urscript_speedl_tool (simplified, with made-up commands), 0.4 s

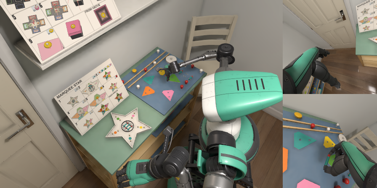R 178 1085 1021, 1 100 0, -10 0 100, 25, tips 15 19 124, 15 74 125, 6 45 65, -10 42 58, -22 41 52. L -13 731 225, 0 100 0, 100 0 -7, 96, tips 15 12 123, 21 -106 124, 4 -106 125, -13 -107 122, -28 -104 102. Base. Camera 1158, 0 78 62, 100 0 0

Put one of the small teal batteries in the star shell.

right: speedl(in_tool([0.192, -0.110, 0.001, 0.01, 0.00, -1.14]), a=5)
right: rq_move(227)
right: set_thumb([0.000, 0.000, 0.000])
right: set_index([0.000, 0.000, 0.000])
right: set_middle([0.000, 0.000, 0.000])
right: set_ring([0.000, 0.000, 0.000])
right: set_little([0.000, 0.000, 0.000])
left: speedl(in_tool([0.000, 0.000, 0.000, 0.00, 0.00, 0.00]), a=5)
left: rq_move(0)
left: set_thumb([0.000, 0.000, 0.000])
left: set_index([0.000, 0.000, 0.000])
left: set_middle([0.000, 0.000, 0.000])
left: set_ring([0.000, 0.000, 0.000])
left: set_little([0.000, 0.000, 0.000])
set_base([0.000, 0.000, 0.000])
